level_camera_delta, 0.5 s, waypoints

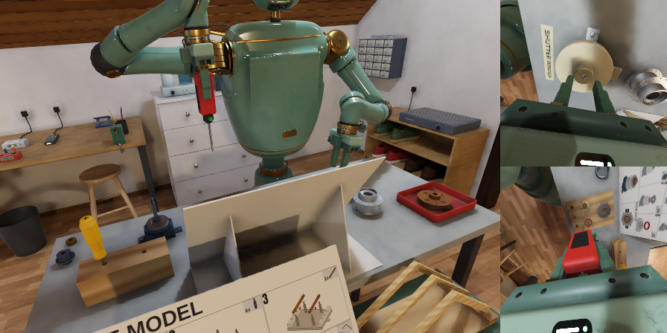R -130 139 759, 0 100 -1, 38 -1 -92, 42. L 277 440 885, -18 98 -7, 37 0 -93, 37. Base. Camera 516, -3 43 90, 100 6 0

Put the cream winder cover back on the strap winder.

R500499500500500500490 L504501501493499516493 B500500500
